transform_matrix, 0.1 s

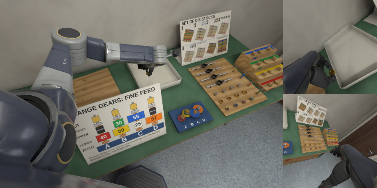R 432 -402 451, 0 0 -100, 100 0 0, 96, tips 15 -12 123, 21 106 124, 4 106 125, -13 107 122, -28 104 102. L 599 207 178, 0 0 -100, -70 -71 0, 7, tips 15 -31 124, 16 -61 126, 6 -45 63, -10 -42 56, -22 -42 51. Base. Head 24 56. Camera 100 27 740, 52 23 -83, 40 -92 0
right matrix: 0.001 1.000 -0.002 0.432 1.000 -0.001 0.002 -0.402 0.002 -0.002 -1.000 0.451; gripper: 0.096; thumb: 0.015 -0.012 0.123; index: 0.021 0.106 0.124; middle: 0.004 0.106 0.125; ring: -0.013 0.107 0.122; little: -0.028 0.104 0.102
left matrix: 0.713 -0.702 -0.003 0.599 -0.702 -0.713 0.001 0.207 -0.003 0.001 -1.000 0.178; gripper: 0.007; thumb: 0.015 -0.031 0.124; index: 0.016 -0.061 0.126; middle: 0.006 -0.045 0.063; ring: -0.010 -0.042 0.056; little: -0.022 -0.042 0.051
base: 0.000 0.000 0.000
head: 0.411 0.970

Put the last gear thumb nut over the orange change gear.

right matrix: 0.001 1.000 -0.003 0.432 1.000 -0.001 0.000 -0.402 0.000 -0.003 -1.000 0.451
left matrix: 0.625 -0.781 0.001 0.615 -0.781 -0.625 0.001 0.157 0.000 -0.001 -1.000 0.181; gripper: 0.000; thumb: 0.017 -0.042 0.121; index: 0.018 -0.049 0.122; ring: -0.010 -0.043 0.056
